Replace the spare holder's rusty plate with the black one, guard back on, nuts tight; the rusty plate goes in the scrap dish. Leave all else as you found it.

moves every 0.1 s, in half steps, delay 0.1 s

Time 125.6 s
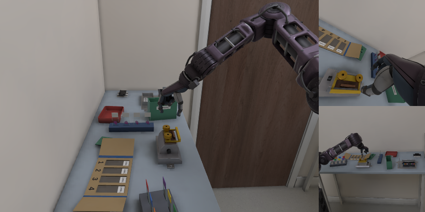C525 R512584416500600500410500543029t513510605i513567605m505537563r492534556l482533550e591508428

R495518496500570500500t501513498i501487498m500500498r500500498l500500499e438502484
R495516496500570500500t500501500i500498500m500499500r499500500l501500500e431484468
R495516496500570500500i500498500r500500501e426480461
R495516496500570500500t499498501i499504501m500500501r500500501l500500501e427486458
R495518496500570500500e427484451
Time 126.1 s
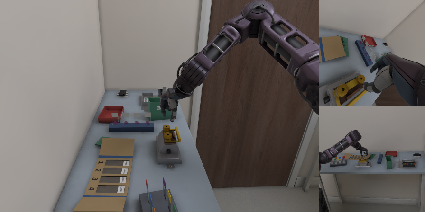C525 R511588415500600500449500586020t513516604i513560605m505536562r491534556l482533550e576508423

R496518498500564500500t500501500e431484446
R496518498500556500500e444492455
R498520497500540500500
R501524497
R502526499t500508500i500494500
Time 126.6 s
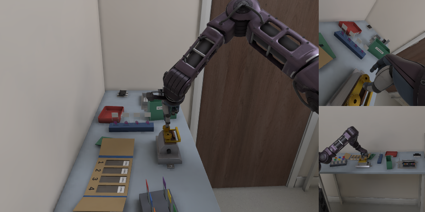C525 R510593415500600500493500600020t513517605i513562605m505537562r492534556l482533550e560506413

R502526499t500511500
R502520499t500505500i500494500
Rt500500499i500494500
R502504499t501512497i501488497m500500499r500500499l501500499
Rt503524491i504477491m500500497r500500497l501500498
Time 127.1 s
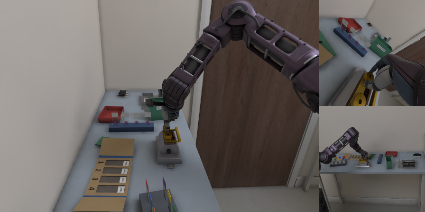C525 R510598415500600500493500600013t512521605i513556606m505537562r492534556l482533550e558509412

Rt504534486i506470485
R501500497500492500500m500500497l501500498
R499500498500450500500t505533486i504470485m500500497r500500498l501500498
R500500500500404500500r500500498
R502498499498376501500t505533485m500500497r500500498l500500498e588504563
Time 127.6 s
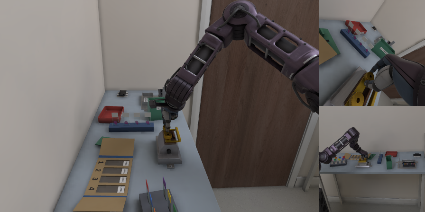C525 R510598415500600500473500596010t512523604i513554605m505537558r492534552l483533547e559509414

R502500499498368501500e594506557
R501500497501366502500i506471486m500500497r500500498l500500498
R500500496501366502500e551484513
R498500497501368502500
R498498497500368500500t501532486i506470485m500501498r500501498l500501498
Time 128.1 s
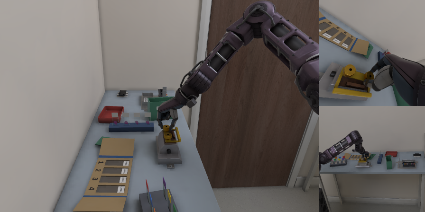C525 R510598415500600500402500518010t515524604i512555605m506537554r492533550l482533545e579508425

R498500497500368500500
R500500496500366500500
R501500497500366500500
R501500497499368498500t500525490i504477490r500501499l500501500
R501500497499368498500t500509498i502492498r500501500l500501500
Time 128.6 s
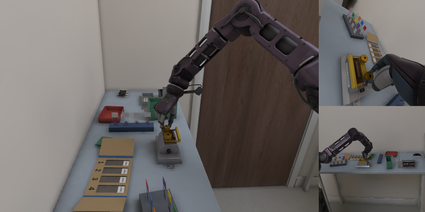C525 R510598415499600501441500419010t515524604i513555605m506538553r492534548l482534543e567507418

R502500496499384498500t501498500i499500500r500500501l500499500
R502500496500468500500t502496500i496502499r500499501l500499500
R502500496500560500500t501494500i499503500r500499500
R502498496498618501500t499492500i499506500m500499504r500499502l500500502
R502496496498632501500t499495500i499506500m500500505r500499503l500500503
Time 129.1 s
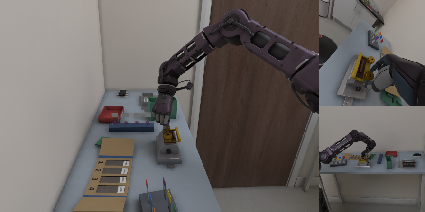C525 R510598415500600501467501406016t514519604i513559606m506538553r492534548l482533543e560514418

R500496496498636501500i499502500m500500506r500500505l500501504
R501498497500634500500t499500500m500500505l501499504
R502500499500632500500m500499504r500500504l501499503
R503502501502632499500t499501500m500499503l501499503
R503500501502632499500
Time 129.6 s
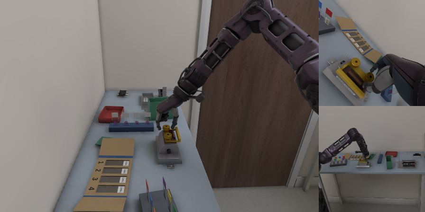C525 R510598415500600499400500490021t513516604i512562606m506537561r492533554l482533549e576504421

R501498502502632499500t499505500i500493500l500500501e485536514
R498498501502632499500t500505500m500500501e444520485
R497498499502632499500i500493500
R499500498502632499500t500504500i500498499e403498442
R502500499503616501500t500504500
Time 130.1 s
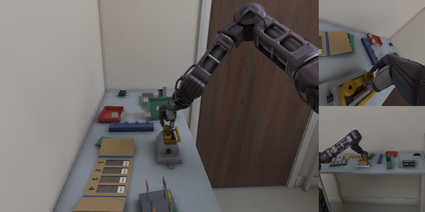C525 R510598415500600499448501585013t513521604i512557606m506536562r492533555l482533550e570510422

R501500497503534501500t501510497i502486496m500500499r499501499l500500499
R500498500502440499500t503522493i504475491m500500497r500500498l500500498
R503498501500380500500t504530487i506467484r500500497e589506560
R503498498500368500500i506469485m500500497l501500498
R502498496500366500500t503531487i506471486m500500497r500500498l501501498e585500539
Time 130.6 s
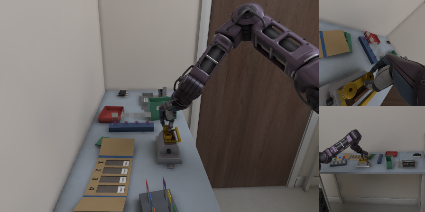C525 R510598415500600500435500576010t514522604i513554605m506536560r492533553l482533548e568510421

R501498494500366500500t502529488r500500498
R501498497501366502500t501526489i505473488m500500497r500500498l500500498
R501498497499366503500t500522492i504476491r500500498l500500498e460456459
R500496500501368502500t500518494i503480493m500500497r500500498
R502498499502368499500t500515496i502484495r500500498l500500498
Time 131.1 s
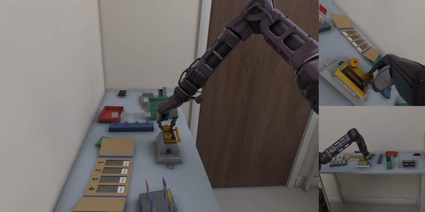C525 R510598415499600500403499474010t513522604i514554606m506536556r492533550l482533545e577505422

R502498499501366497500t501512497i501487496r500501498l500501498
R502498499499368498500t500508498i502492498l500500499
R503498501499368498500t499503499i500497499r500500501l500500501
R503500501500384500500t499499500i499501500m500500501e444562490
R502500499500468500500t499497500i499502500e494528509
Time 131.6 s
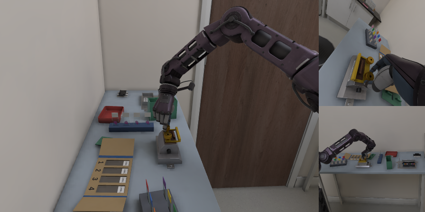C525 R510598415500600500481500402012t514522604i513556606m506536554r492534549l482533544e560512417

R499498498500560500500t499494500i500503500
R503496498500618500500t500494500i501506499m500499502r500500502l500500501
R503496498500632500500t500497500m500498503l500499503
R502498496500634500500i500503499m500500505r499501504
R499498498500634500500m499501505l500500503
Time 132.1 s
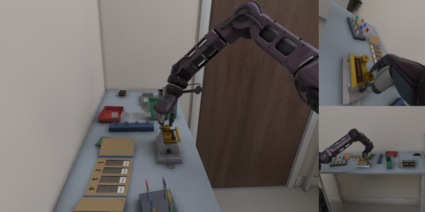C525 R510598415500600500429500430020t513516604i513562605m506535557r492533551l482533547e568509420

R500500500500634500500r500501503l500500502
R503500501500632500500m500501503r500500502
R502500499502632499500l500500501
R500500500502632499500
R500500500503630498500e446522489
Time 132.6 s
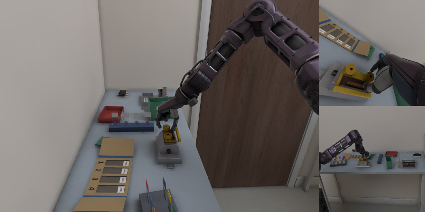C525 R510598415500600499406501535021t513516604i512563605m506536562r492534555l482533549e578507424

R498498501502630499500t499504500i500496500
R498498501503632501500e402494441
R500500500503624501500t500504500
R501500497502582499500t500504500i500497500
R502500496500536500500i500497500
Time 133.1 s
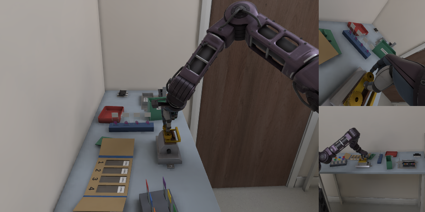C525 R510598415500600500486500599015t512520604i512559605m506536562r492534555l482533550e561509415

Rt500504500i500497500
Rt500499500i500497500
R502498499t501506499i501496499
Rt502518494i503484495m500500498r500500498l501500499
Rt503529488i504474489m500500497l501500498
R502496499t503531487i504472488r500500497
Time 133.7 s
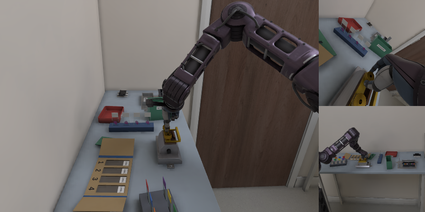C525 R510598415500600500493500600011t513523604i514556605m506537562r492534554l482533549e558509413

Ri503472487m500500497l501500498
Rt505529487m500500497r500500498l501500498
Rt506530486r500500498
Rm500500497r500500498l500500498
hold
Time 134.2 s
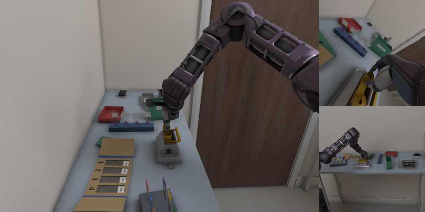C525 R510598415500600500493500600010t511524604i514555605m506537557r492534551l483533546e558509413

R502496499500474500500t506527489i503476490m500500497r500500498l500500498
R502496499500426500500t506526490i503477491r500500498l500501498
R502496499500386500500t505524491i503479492
R502496499500370500500t502524491i504480492m500501499r500501498e596508560
R501498497501366502500t499522492i503481493l500501499e593504548
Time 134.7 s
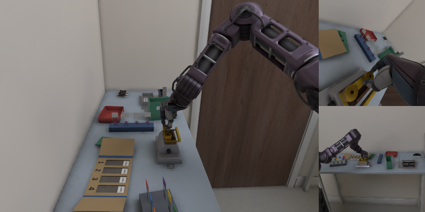C525 R510598415500600500444501583010t516523604i513555605m506537554r492534549l482534544e566510419

R500498496501368502500t499521492i502482493m500501499
R500498496501368502500r500501499
R499496498500368500500t499520493l500501500
R498496497500366500500r499501500e444462452
R498496497500368500500
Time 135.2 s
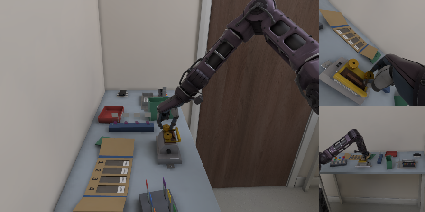C525 R510598415500600500401500485010t516524604i512556605m506538553r492535547l482535543e578505423

R501498497500368500500
R501498497499368498500e433544487
R502498496499366498500t499511497i502490497
R502498496499366498500t500499500i500499500
R502498496500422500500t500497500i500501500e465544496
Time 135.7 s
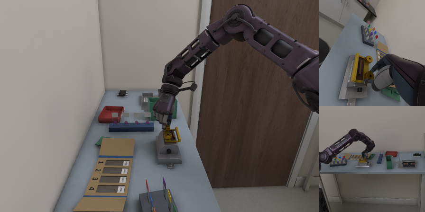C525 R510598415500600500471500404011t516524604i512556605m506538553r491536547l482535543e562511417

R502498496500516500500t500495500i500503500
R502496496500596500500t499495500i500503500
R505496497498628501500t500496500i500503500
R502498496498634501500t499497500i500501500m500499502r500500501l500500501
R501498497500634500500t498498500i500501500m500499506r500499504l501498504
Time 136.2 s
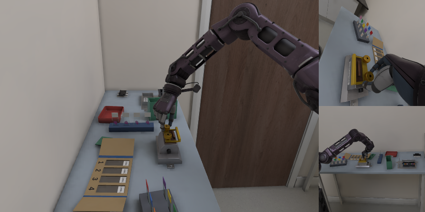C525 R510598415500600500437500422019t516518604i512560605m506538553r491536547l482535543e567510419

R499498498500632500500i500501500m500498506r500499503l500499503
R500500500500632500500t498499500m500499506r500499505l501498505
R503502501500632500500m499500504r500499504
R504500502502632499500i500501500r500499504
R501498502502632499500t499504500i500496500m500501502l500500502e463528502
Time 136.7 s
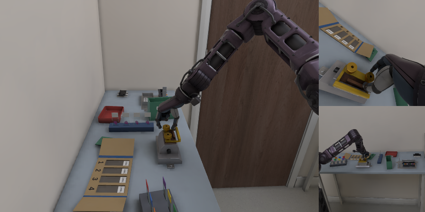C525 R510598415500600499403500524020t513516604i512562605m505536561r491534554l482533549e578506423

R500498500502632499500
R497498499502632499500e406496447
R499500498502632499500t500503500i500496500
R499500498502578499500t500503500i500501500
R501500497502482499500t500503500
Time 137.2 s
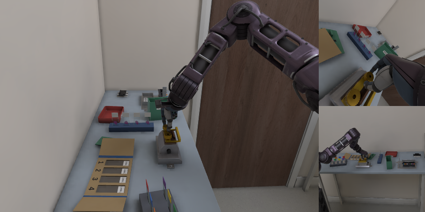C525 R510598415500600500478500597014t513521604i512558605m506537562r491534555l482533550e563509416

R503498501500404500500t500503500e569502547
R506498501500372500500t500506499i501492499m500500499
R503498498501366502500t501514496i502483496m500500497r500500498l501500498e593506551
R501500497501366502500t501521493i503478493
R500500496500366500500m500500497r500500497
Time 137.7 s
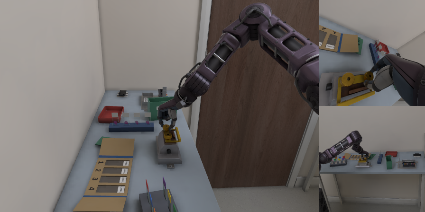C525 R510598415500600500414500551011t514523604i512556605m506537560r491534554l482533549e575510424

R501498497500366500500t501521493i504479492m500500497l501500498
R498496497501366502500r500500498e448468457
R500498496498368501500m500500497r500500498l500500498
R502498496499366498500r500500498l500500498
R502498496499366498500
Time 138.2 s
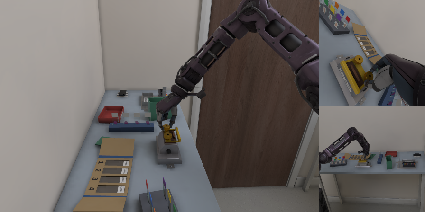C525 R510598415499600500417500444010t513523604i514555605m506537556r492533551l482533546e572504419

R502498496499368498500t501511497i501489497
R505498497499368498500t500499500i499500500m500500501r500500501l500500501
R505500497499422498500t500498500i500502500
R503500498500516500500t500495500i500503500e507494503
R503498498500596500500t500495500i501503500
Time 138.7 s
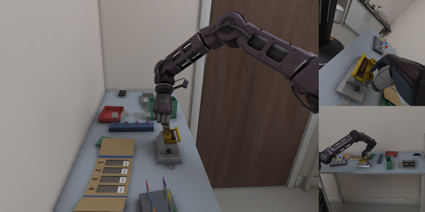C525 R510598415500600500493500400013t513521604i514557605m506537556r492533551l482533546e557516416

R505496497498628501500
R502496496498634501500t500497500
R501498497500634500500i499501500m500500503r500500502l500500501
R500498500500634500500i499501500m500500504r500501503l501499502
R503500501502632499500m500500505l501500503
